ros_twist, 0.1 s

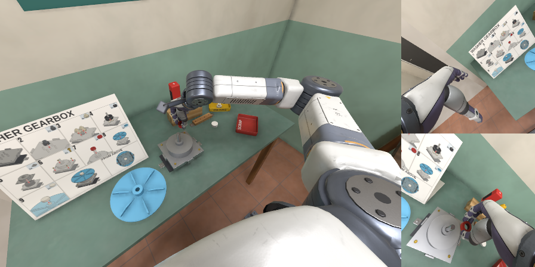R 527 -167 186, 0 0 -100, 99 14 0, 21, tips 15 27 125, 24 61 126, 6 64 125, -10 42 56, -22 42 51. L 329 465 387, 0 0 -100, -100 0 0, 96, tips 15 12 123, 21 -106 124, 4 -106 125, -13 -107 122, -28 -104 102. Base. Head -28 48. Camera 119 -37 594, 59 -31 -74, -47 -88 0

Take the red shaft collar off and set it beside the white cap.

right_twist: {linear: {x: 0.088, y: -0.165, z: -0.134}, angular: {x: 0.01, y: -0.02, z: -0.33}}
right_gripper: {position: 0.007}
right_thumb: {thumb_x: 0.000, thumb_y: 0.000, thumb_z: 0.000}
right_index: {index_x: 0.000, index_y: 0.000, index_z: 0.000}
right_middle: {middle_x: 0.000, middle_y: 0.000, middle_z: 0.000}
right_ring: {ring_x: 0.000, ring_y: 0.000, ring_z: 0.000}
right_little: {little_x: 0.000, little_y: 0.000, little_z: 0.000}
left_twist: {linear: {x: 0.000, y: 0.000, z: 0.000}, angular: {x: 0.00, y: 0.00, z: 0.00}}
left_gripper: {position: 0.096}
left_thumb: {thumb_x: 0.000, thumb_y: 0.000, thumb_z: 0.000}
left_index: {index_x: 0.000, index_y: 0.000, index_z: 0.000}
left_middle: {middle_x: 0.000, middle_y: 0.000, middle_z: 0.000}
left_ring: {ring_x: 0.000, ring_y: 0.000, ring_z: 0.000}
left_little: {little_x: 0.000, little_y: 0.000, little_z: 0.000}
cmd_vel: {linear: {x: 0.000, y: 0.000}, angular: {z: 0.00}}
head: {pan: 0.00, tilt: 0.00}
